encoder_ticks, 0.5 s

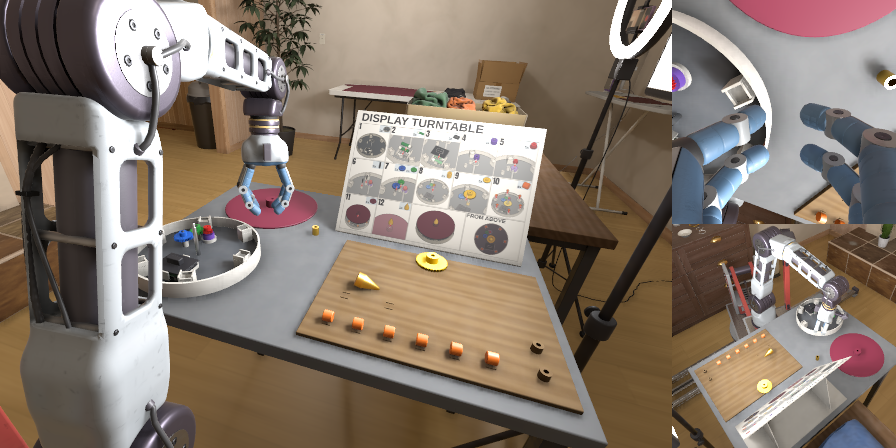R joints -23 10 93 -2 86 63, 713 164 854, -13 -9 -99, 76 -64 -4, 25, tips 18 -21 147, 18 20 146, -18 21 147, -18 -21 147. Torso joints 62. Base. Camera 246 -306 1168, 75 47 -48, 55 -83 5
1792,2164,3110,2025,3023,2761,25,18,-21,147,18,20,146,-18,21,147,-18,-21,147,62,0,0,2048

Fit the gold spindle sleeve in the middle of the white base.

1893,2239,3072,1958,2925,2350,26,18,-21,147,18,20,146,-18,21,147,-18,-21,147,62,0,0,2048
